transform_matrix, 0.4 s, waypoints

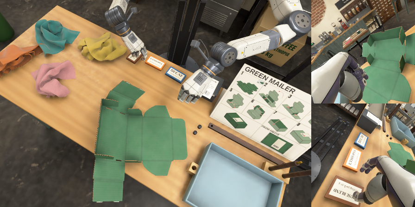R 317 -302 59, -8 3 -100, 60 80 -2, 56, tips 15 12 125, 24 80 125, 6 85 125, -10 40 66, -21 39 59. L 641 -111 204, 18 -27 -95, -75 58 -31, 0, tips 21 -44 80, 18 -48 125, 6 -43 74, -10 -41 66, -22 -39 60. Base. Camera 997 -247 884, -43 5 -90, -3 100 7
right matrix: -0.797 0.598 -0.082 0.317 0.598 0.801 0.034 -0.302 0.086 -0.022 -0.996 0.059; gripper: 0.056; thumb: 0.015 0.012 0.125; index: 0.024 0.080 0.125; middle: 0.006 0.085 0.125; ring: -0.010 0.040 0.066; little: -0.021 0.039 0.059
left matrix: -0.636 -0.751 0.177 0.641 -0.766 0.584 -0.270 -0.111 0.099 -0.307 -0.946 0.204; gripper: 0.000; thumb: 0.021 -0.044 0.080; index: 0.018 -0.048 0.125; middle: 0.006 -0.043 0.074; ring: -0.010 -0.041 0.066; little: -0.022 -0.039 0.060
base: 0.000 0.000 0.000

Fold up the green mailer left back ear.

right matrix: -0.632 0.775 -0.005 0.406 0.772 0.629 -0.093 -0.261 -0.069 -0.063 -0.996 0.079; gripper: 0.032; thumb: 0.015 0.021 0.124; index: 0.024 0.069 0.125; middle: 0.006 0.072 0.125
left matrix: -0.636 -0.752 0.177 0.641 -0.766 0.584 -0.271 -0.110 0.100 -0.307 -0.946 0.203; index: 0.017 -0.047 0.124; middle: 0.006 -0.043 0.075
